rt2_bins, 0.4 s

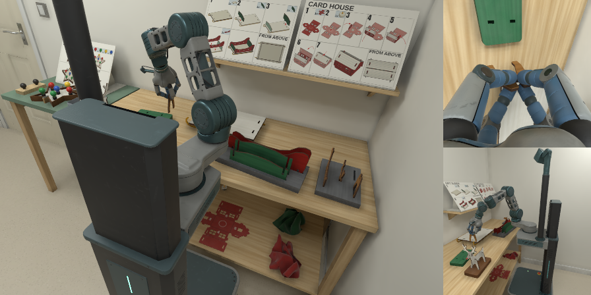R 520 314 980, 42 5 -91, 72 -62 30, 8, tips 0 -13 157, 14 0 156, 0 14 157, -14 0 157. Base. Camera -475 -316 1487, 78 27 -57, 37 -93 6

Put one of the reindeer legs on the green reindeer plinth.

0 130 204 110 127 128 131 255 128 128 128 128 128 128 128 128 128 128 128 128 128 128 128
